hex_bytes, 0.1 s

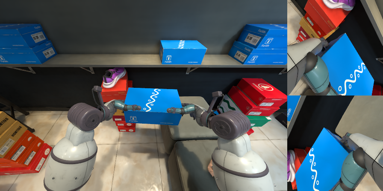R 147 421 370, -87 29 39, 49 59 65, 119, tips 21 -44 130, 30 159 130, 6 161 131. L -49 417 385, 91 29 29, 41 -58 -70, 119, tips 21 44 130, 30 -159 131, 6 -161 131. Base. Head 0 42. Camera 1100, 0 67 74, 100 0 0

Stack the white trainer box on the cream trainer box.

8F98527947FE8138000008008008008008008008008008009008048877F77F580F000800800800800800800800800800800800800800800
